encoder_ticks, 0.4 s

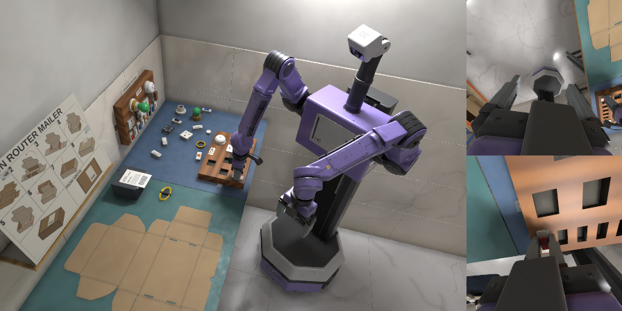R joints 147 -1 -2 128 12 -23 57, 391 -253 55, 1 0 -100, -84 -54 0, 21. L joints 148 2 19 81 12 -83 43, 552 142 274, 0 0 -100, 0 -100 0, 94. Torso joints 724. Base. Camera 1171 415 1162, -54 -48 -69, -72 69 7
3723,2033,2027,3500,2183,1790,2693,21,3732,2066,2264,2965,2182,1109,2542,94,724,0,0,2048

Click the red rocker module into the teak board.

3717,2036,2025,3498,2183,1791,2690,0,3728,2063,2265,2955,2185,1102,2545,94,722,0,0,2048
